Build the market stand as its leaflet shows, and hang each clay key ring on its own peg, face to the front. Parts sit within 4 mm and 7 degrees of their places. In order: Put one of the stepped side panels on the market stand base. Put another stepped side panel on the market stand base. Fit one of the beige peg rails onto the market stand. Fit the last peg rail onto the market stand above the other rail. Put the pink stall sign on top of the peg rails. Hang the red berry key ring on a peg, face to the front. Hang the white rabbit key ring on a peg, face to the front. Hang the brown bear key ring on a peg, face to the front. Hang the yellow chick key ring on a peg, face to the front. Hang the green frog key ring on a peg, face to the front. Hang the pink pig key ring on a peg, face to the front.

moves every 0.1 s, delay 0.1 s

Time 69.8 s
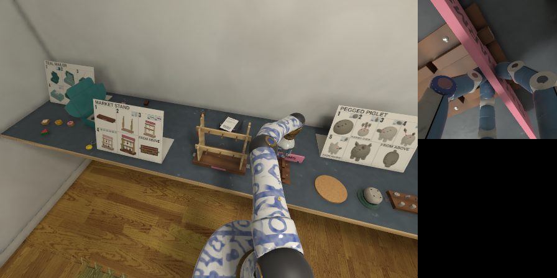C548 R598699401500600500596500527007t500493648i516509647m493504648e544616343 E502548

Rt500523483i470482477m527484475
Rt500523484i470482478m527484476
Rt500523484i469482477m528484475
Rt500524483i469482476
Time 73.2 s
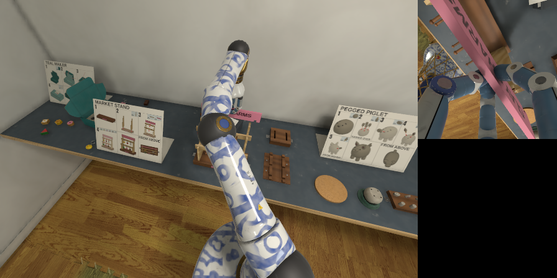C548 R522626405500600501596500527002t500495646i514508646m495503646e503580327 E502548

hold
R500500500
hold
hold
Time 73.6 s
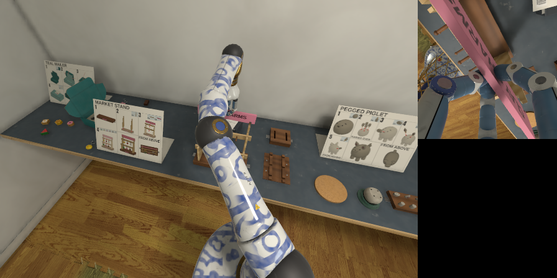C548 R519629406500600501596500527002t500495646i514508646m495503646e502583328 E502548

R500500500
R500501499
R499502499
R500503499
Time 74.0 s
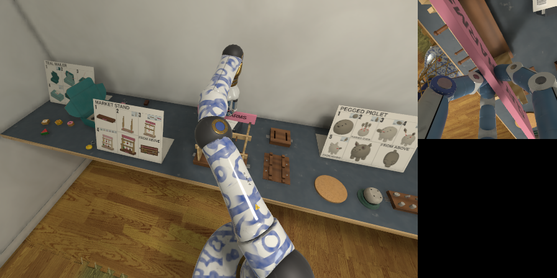C548 R519629406500600501596500527002t500495646i514508646m495503646e502583328 E502548

R500504499
R500505500
R500505500
R501504500
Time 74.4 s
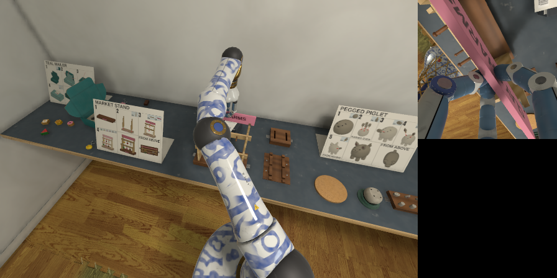C548 R519631406500600501596500527002t500495646i514508646m495503646e501583328 E502548

R501504500
R500505500
R499505500
R500504499
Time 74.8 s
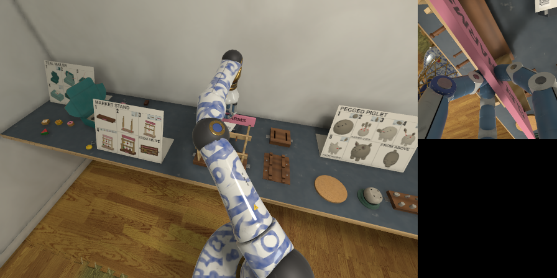C548 R519634406500600501596500527002t500495646i514508646m495503646e500584328 E502548

R500504499
R500505500
R500505500
R500505500
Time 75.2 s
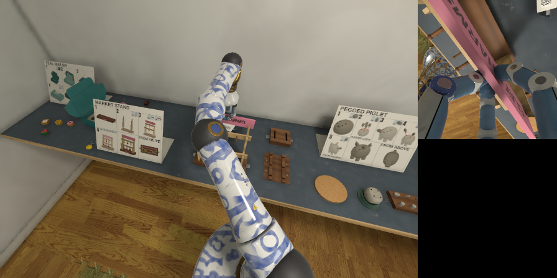C548 R519636406500600501596500527002t500495646i514508646m495503646e500585328 E502548

R500505500t500529477
R500504500
R500504500
R500504500
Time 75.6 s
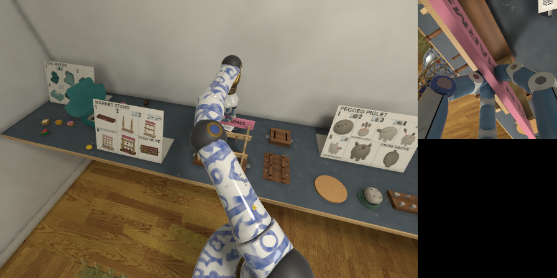C548 R519638406500600501596500527002t500495646i514508646m495503645e499585327 E502548

R500503500
R501502500500501500500
R501501500
hold
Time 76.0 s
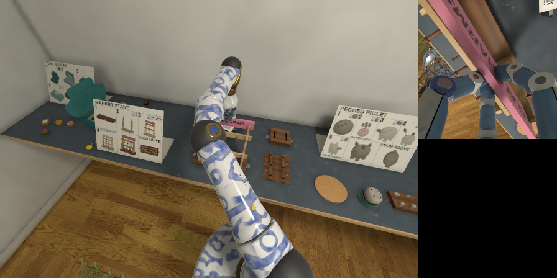C548 R519639406500600501597500526002t500495646i514508646m495503645e498586328 E502548

hold
Rt500525480i466480471m531482469
Rt500506493i483489488m512493488
Rt500482500i505502499m487507500
Rt500480501i514508501m478513502
Rt500473502i515511502m478514503
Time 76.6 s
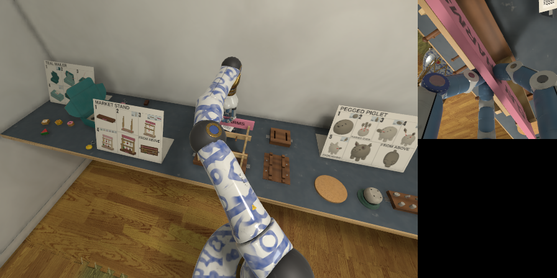C548 R519639406500600501597500526010t500487644i515508645m491504643e498586327 E502548

R500500500t500482501m484511502
Rt500493500i505503500m493504500
Ri501500500m498501500
Ri499499500
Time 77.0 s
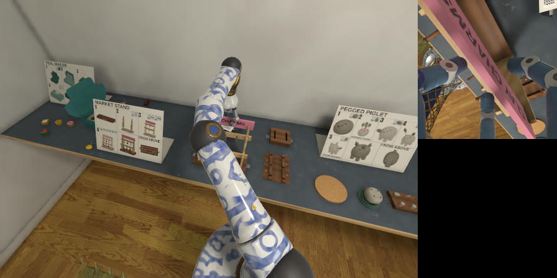C548 R519639406500600501597500526050t500467646i528517646m472516646e498586328 E502548

hold
R500495500
R500486500
R501477500
R500470500
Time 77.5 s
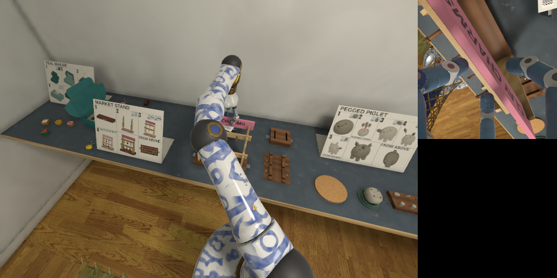C548 R519638406500600501597500526049t500468646i528516647m472516646e499585327 E502548

R500469500e512492503
R501473500
R500482500
hold
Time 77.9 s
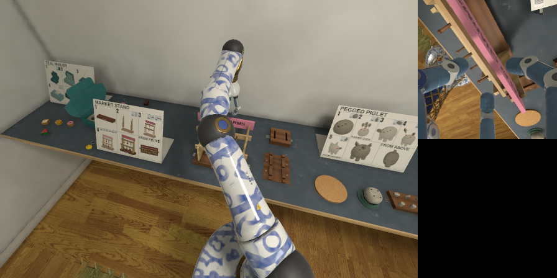C548 R519624406500600501597500526048t500468646i528516647m472516646e504581328 E502548

R500498500
hold
hold
Rt500498501i502501501m498501501
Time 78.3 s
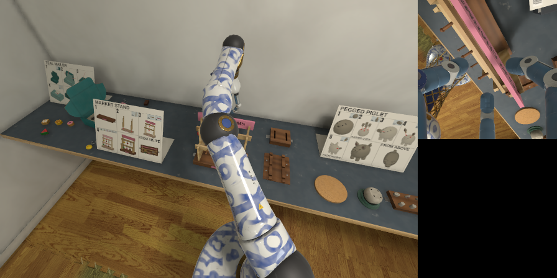C548 R519622406500600501597500526048t500468646i528516647m472516646e506580328 E502548

Rt500486505i512507504m488507504
Rt500470505i528516504m472516504
Rt500461501i537522500m463521500
Rt500466496i532519496m468519496
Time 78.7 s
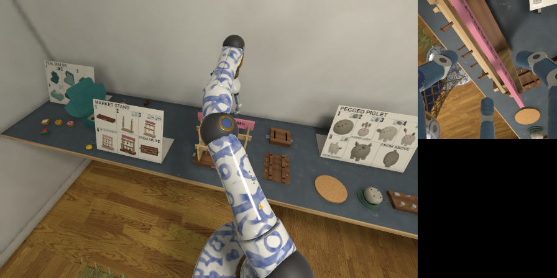C548 R519622406500600501597500526089t500447652i545526651m455526651e506580328 E502548

Rt500478495i520511495
Rt500488497
hold
hold
